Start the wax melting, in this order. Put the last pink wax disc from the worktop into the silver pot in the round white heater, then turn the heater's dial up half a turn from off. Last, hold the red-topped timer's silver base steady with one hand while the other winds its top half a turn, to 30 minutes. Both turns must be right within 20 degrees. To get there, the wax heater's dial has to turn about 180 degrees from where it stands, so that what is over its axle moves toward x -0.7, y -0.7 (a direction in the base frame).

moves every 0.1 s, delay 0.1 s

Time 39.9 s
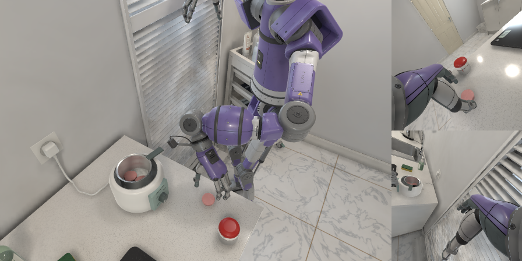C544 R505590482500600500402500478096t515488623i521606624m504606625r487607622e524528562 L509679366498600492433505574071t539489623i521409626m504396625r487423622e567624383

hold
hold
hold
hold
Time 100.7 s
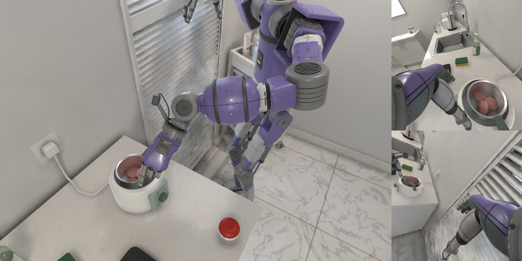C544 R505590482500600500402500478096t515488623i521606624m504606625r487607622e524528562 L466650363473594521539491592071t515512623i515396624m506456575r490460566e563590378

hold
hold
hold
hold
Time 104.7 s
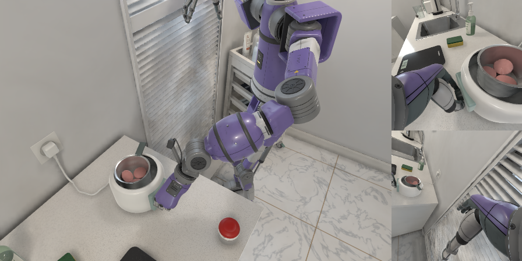C544 R505590482500600500402500478096t515488623i521606624m504606625r487607622e524529562 L473682358480591536553479582015t515475624i515432626m506456574r490460566e562601379

Lt500501500i500503499
Lt502485496i503520494m500500498r500500499
Lt504470488i506534486m500500497r500500497
L501500500499500501500t504462483i507539481m500500497
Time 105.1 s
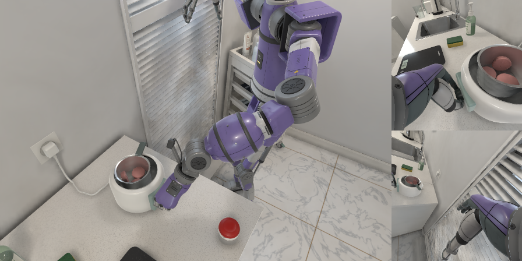C544 R505590482500600500402501478096t515488623i521606624m504606625r487607622e524529562 L473682358480591536553479582012t515473624i515434625m506456573r490459565e562601379

L502500501494500504500t504462483i507538481m500500497r500500497
L502500502488500507500t504461481i508540479m500500497r500500497
L503501503484500510500t505460480i508541478m500500497
L502501503483500511500m500500497r500500497
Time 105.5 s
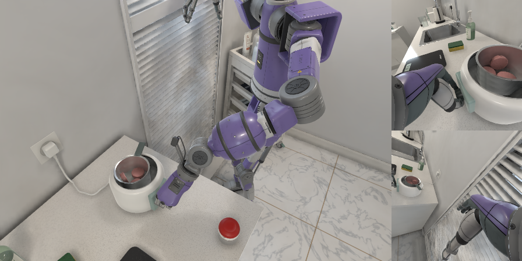C544 R505590482500600500402500478096t515488623i521606624m504606625r487607622e524529562 L473682358472593522554496584011t516471624i515434625m506456569r490459561e566601377

L502501503482500512500t504461481m500500497r500499497
L502502503480500513500
L502502503478500515500m500500497r500499497
L502502503475500516500
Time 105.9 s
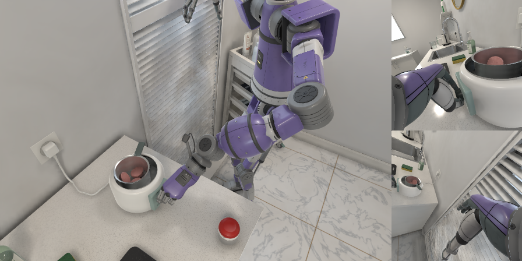C544 R505590482500600500402501478096t515488623i521606624m504606625r487607622e524529562 L474682359456590497552528581011t516471624i515434625m506456566r490458558e571607377

L502503503472500518500
L502504503471500519500m500499498r500499499
L502503503475500517500
L501502502481500513500
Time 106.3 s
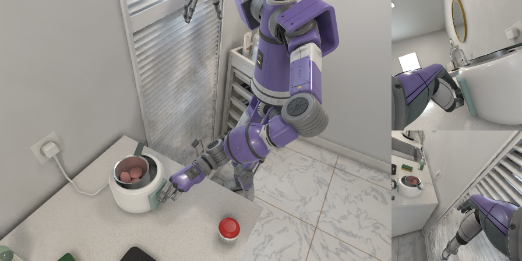C544 R505590482500600500402500478096t515488623i521606624m504606625r487607622e524529562 L474682359436570467541567562011t515471624i515434625m506455563r490457556e569617380

L500501501489500508500
hold
hold
hold
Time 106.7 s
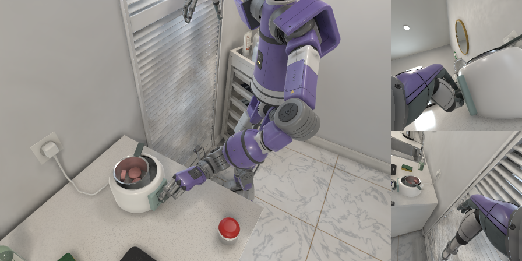C544 R505590482500600500402500478096t515488623i521606624m504606625r487607622e524529562 L474682359432561461536575556012t515471624i515434625m506455563r490457556e567620381

hold
Lt503470488i506533486
Lt501489497i502512497
Lt500501500i500499500
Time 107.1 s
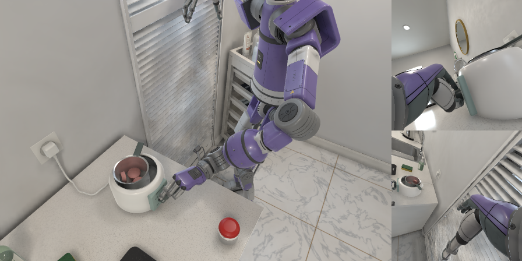C544 R505590482500600500402500478096t515488623i521606624m504606625r487607622e524529562 L474682359432561461536575556013t515472624i515434625m506455563r490457556e567620381

Li500498500
Lt500501500i500498500
Li500498500
Lt500505500i500495500m500500502r500501502
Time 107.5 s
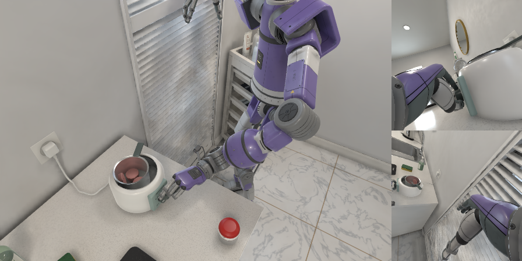C544 R505590482500600500402500478096t515488623i521606624m504606625r487607622e524529562 L474682359432561461535575556017t514475624i515431625m506455563r490457556e567620381

Lt501507500i500494500m500501506r500501505
Li500496500r500501505
Lt500502500m500500506r500501506
Lm500500506r500501505
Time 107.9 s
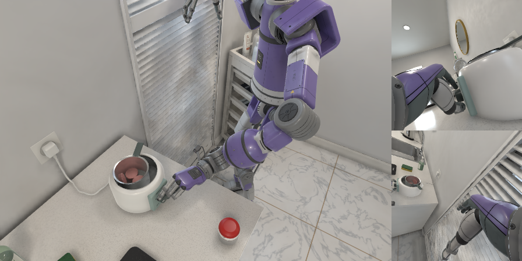C544 R505590482500600500402500478096t515488623i521606624m504606625r487607622e524529562 L474682359432561461536575556025t515481624i515426625m506456569r490459561e567620381

Lt500499500r500501504
L500500500501500499500
L500499499506500496500m500500501r500500501
L499498498513500492500m500500501r500500501
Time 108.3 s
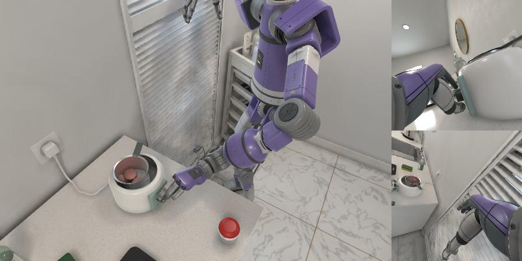C544 R505590482500600500402501478096t515488623i521606624m504606625r487607622e524529562 L474682359433564463537573558024t515480624i515426625m506456573r490460565e568619381

L499497496521500486500
L498497496527500482500
L497497496528500482500
L497497497527500483500
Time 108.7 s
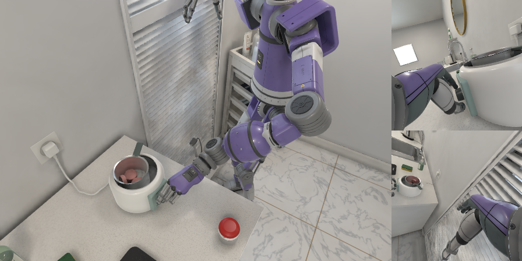C544 R505590482500600500402500478096t515488623i521606624m504606625r487607622e524529562 L473682358450586488550539577024t515480624i515426625m506456574r490460566e572610377

L498498497524500484500
L498498497522500486500e488481499
L498500497520500487500
L498499496519500488500
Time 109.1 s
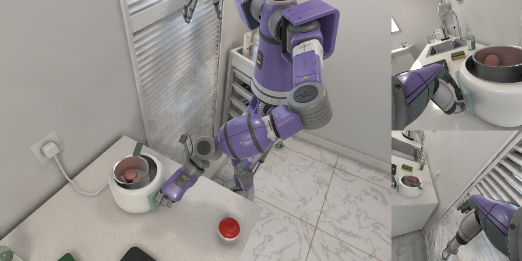C544 R505590482500600500402501478096t515488623i521606624m504606625r487607622e523529562 L473682358468593517554503584024t515480624i515426625m506456574r490460566e568603377

L498500497517500488500e484497504
L499500499514500490500
L500501501509500494500
hold
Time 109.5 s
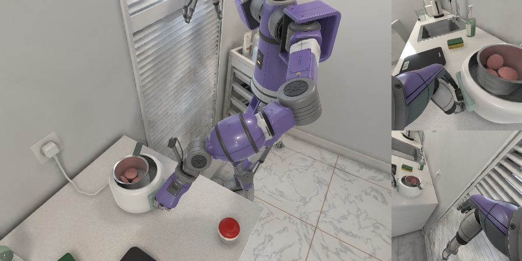C544 R505590482500600500402500478096t515488623i521606624m504606625r487607622e524529562 L473682358480591535553480583024t515480624i515426625m506456574r490460566e563602378

hold
hold
hold
Lt500497500i500504500
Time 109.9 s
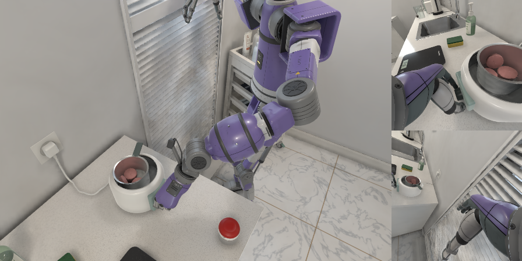C544 R505590482500600500402500478096t515488623i521606624m504606625r487607622e524529562 L473682358480591535553479582024t515480624i515426625m506456574r490460566e563602378

Lt500495500i500505500
Li500505500
Lt500496500i500505500
Lt500497500i500501500
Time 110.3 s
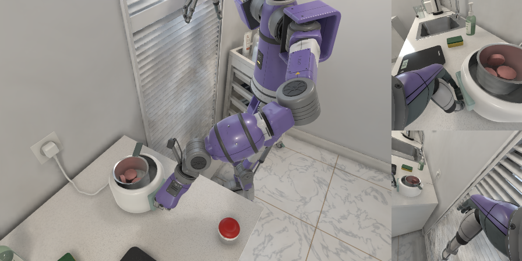C544 R505590482500600500402500478096t515488623i521606624m504606625r487607622e524529562 L473682358480591535553479582017t515476624i515430626m506456574r490460566e563602378

Lt500497500
Lt500496500
Lt500496500
Lt500496500
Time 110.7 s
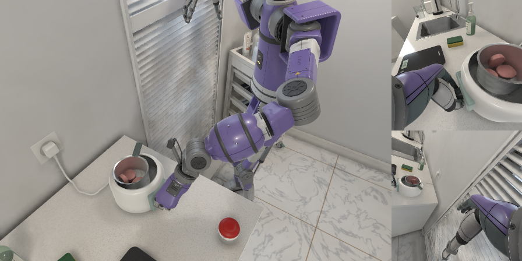C544 R505590482500600500402500478096t515488623i521606624m504606625r487607622e524529562 L473682358480591535553479582014t515472624i515429626m506456574r490460566e563602378

Lt500493498i501510498
Lt502477492i504527491m500500497r500500497
Lt505463482i507540481
Lt505460480i507542479m500500497r500500497
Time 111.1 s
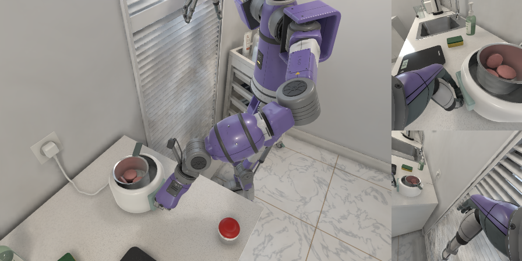C544 R505590482500600500402500478096t515488623i521606624m504606625r487607622e523529562 L473682358480591535553479582011t515470624i515432625m506456572r490460564e563602378

Lt505460479m500500497r500500497
Lm500500497
Lt505461480m500500497r500500497
Li507542479m500500497r500499497
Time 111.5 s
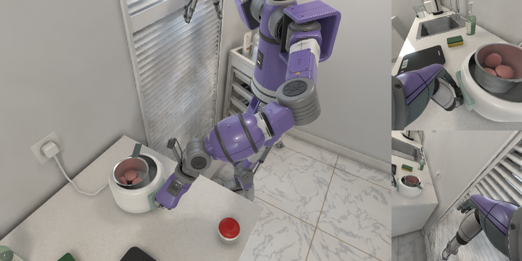C544 R505590482500600500402500478096t515488623i521606624m504606625r487607622e524529562 L473682358480591535553479582010t515469624i516431625m506456568r490460561e563602378

hold
Lm500500497r500499497
hold
L499500500499500501500m500500497r500499498
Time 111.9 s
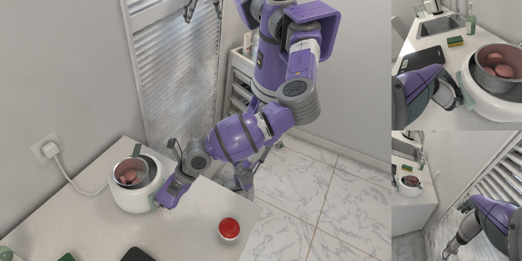C544 R505590482500600500402500478096t515488623i521606624m504606625r487607622e524529562 L473682358480591535553479582010t515469624i515431625m507456565r490458557e563602378

L500500500493500504500
L501500501487500508500
L503500503484500510500m500499499r500499499
L503500504483501512500
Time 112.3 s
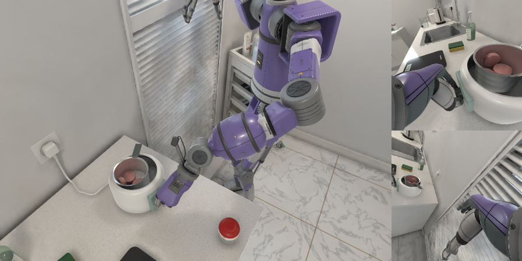C544 R505590482500600500402500478096t515488623i521606624m504606625r487607622e524529562 L473682358472594521554497584010t515468624i515431625m507456563r490457556e567602377

L502500504482501512500
L503501504480500513500
L503501504477500515500
L503501504474500517500
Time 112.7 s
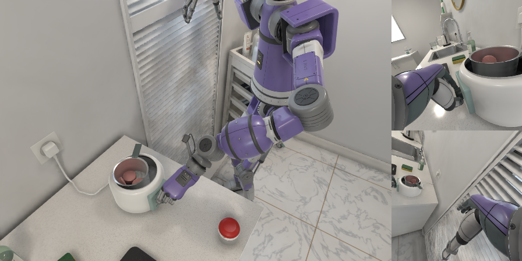C544 R505590482500600500402501478096t515488623i521606624m504606625r487607622e524529562 L474682359455589495552530580010t515468624i515431625m506455563r490457555e572608377

L502501504472500519500
L502502504471500519500e489525509
L502501504476500517500e486522510
L501500503483501512500
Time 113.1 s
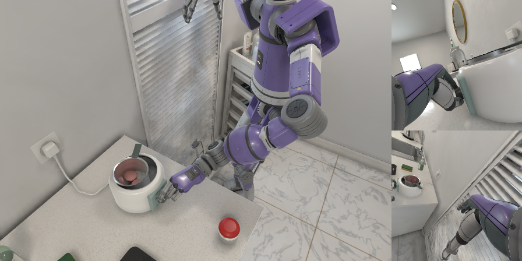C544 R505590482500600500402500478096t515488623i521606624m504606625r487607622e524528562 L474683359435568466539568562010t515469624i515432625m506455563r490457555e569618380

L500499502491500506500
L500499501
L500498501499500500500
hold
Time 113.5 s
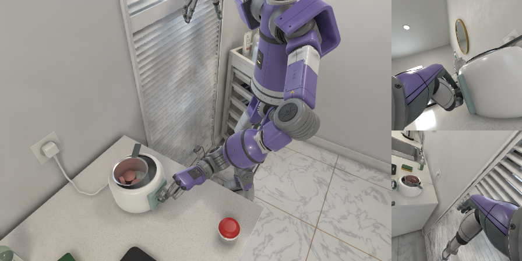C544 R505590482500600500402500478096t515488623i521606624m504606625r487607622e524528562 L474682359432562460536575556010t515469624i515431625m506455563r490457555e567620381

hold
hold
hold
hold
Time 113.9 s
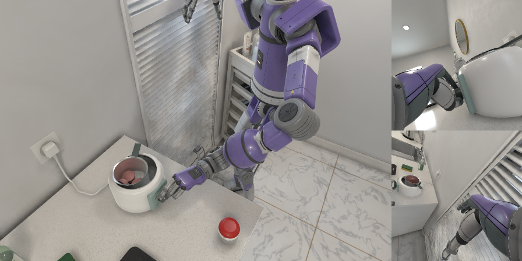C544 R505590482500600500402500478096t515488623i521606624m504606625r487607622e524528562 L474683359432562461536575556010t515469624i515432625m506455563r490457555e567620381

L500498501
hold
hold
hold
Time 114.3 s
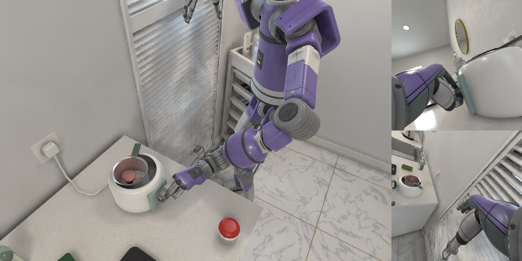C544 R505590482500600500402500478096t515488623i521606624m504606625r487607622e524528562 L474682359432562460536575556010t515469624i515432625m506455563r490457555e567620381

hold
Lt506462481i507540481
Lt503481493i503521493
Lt500501500i501500500
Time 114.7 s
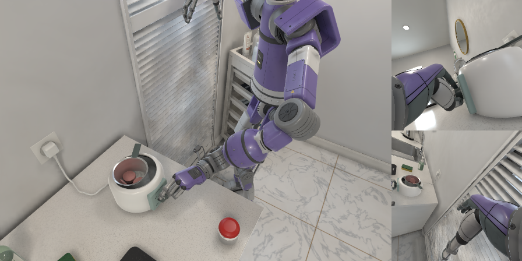C544 R505590482500600500402500478096t515488623i521606624m504606625r487607622e524528562 L474682359432562461536575556011t515470624i515432625m506455563r490457555e567620381

Li500499500
Lt500500499i500497500
Lt501499499i500497500
Lt501500499i500496500
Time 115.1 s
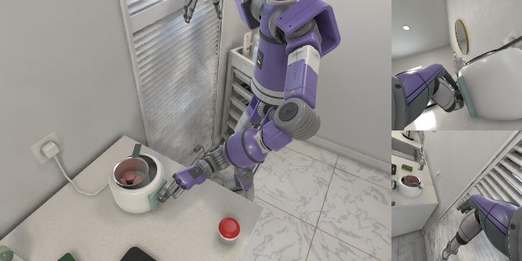C544 R505590482500600500402500478096t515488623i521606624m504606625r487607622e524528562 L474682360432562460536575555017t514474624i515429625m506455563r490457555e567620381

Lt501507500i500494500m500501505r500502504
Lt501508500i499496500m500502507r500501505
Li500499500m500502508r500500506
Lt500502500i500502500m500500506r500501506
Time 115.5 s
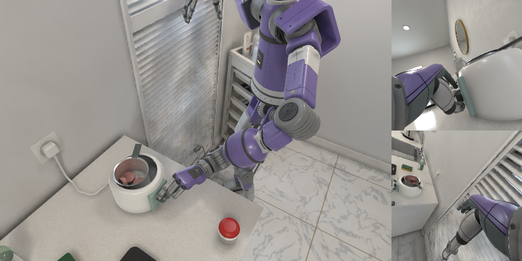C544 R505590482500600500402501478096t515488623i521606624m504606625r487607622e524528562 L474682359432562460536575555025t515481624i515425625m506457569r490458560e567620381

Lt500499500m500499504
Li500501500m500499503r500502504
L500500499504500498500
L500499498510500494500
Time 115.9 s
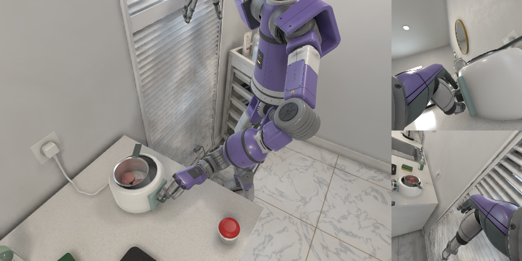C544 R505590482501600500402501478096t515488623i521606624m504606625r487607622e524529562 L474682359433563462537574557024t515481624i515426625m507457574r490460566e568620381

L499497496518500488500
L498496495525500483500
L497496496528500482500
L497497497527500482500
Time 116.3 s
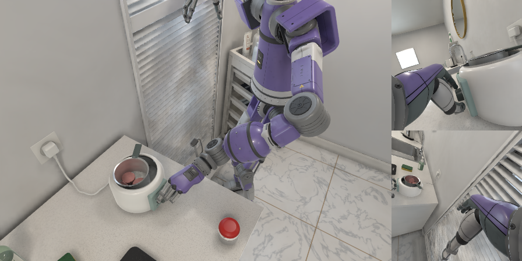C544 R505590482500600500402500478096t515488623i521606624m504606625r487607622e524528562 L474682359448584485549544575024t515480624i515426625m507456574r490460566e572611378

L497498497526500483500
L498498497524500485500
L498499497521500487500
L498499497519500488500
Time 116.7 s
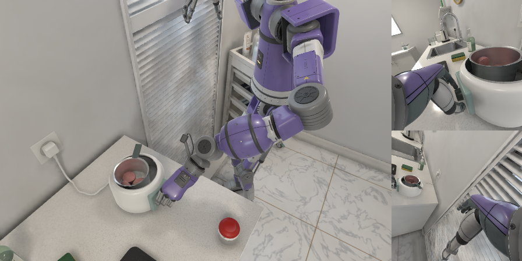C544 R505590482500600500402500478096t515488623i521606624m504606625r487607622e524528562 L473682358467593515554506584024t515480624i515426625m507456574r490460566e569604377

L498500497518500488500
L499500498516500489500
L499500500511500493500
hold
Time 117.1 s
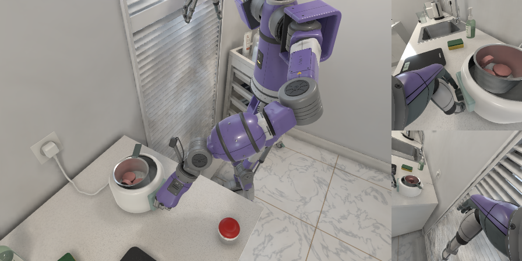C544 R505590482500600500402500478096t515488623i521606624m504606625r487607622e524528562 L473682358479591535553481582024t515480624i515426625m507456574r490460566e563602378

hold
hold
hold
hold
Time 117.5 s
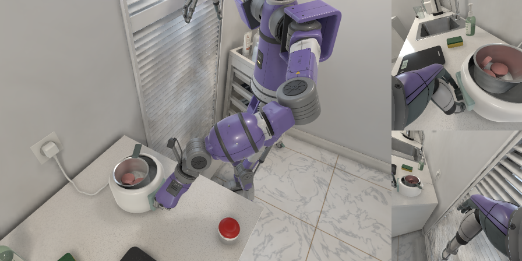C544 R505590482500600500402500478096t515488623i521606624m504606625r487607622e524528562 L473682358480591536553480582024t515480624i515426625m507456574r490460566e563602378

hold
L500501500
hold
hold
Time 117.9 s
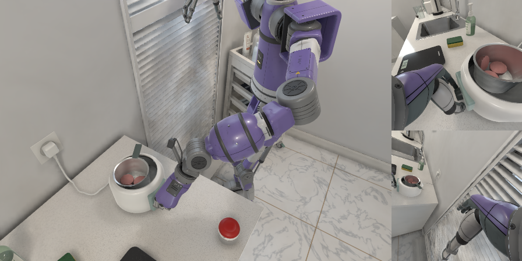C544 R505590482500600500402500478096t515488623i521606624m504606625r487607622e524528562 L473682358480591535553480582024t515480624i515426625m507456574r490460566e563602378

hold
hold
Li500501500
Lt500496500i500504500
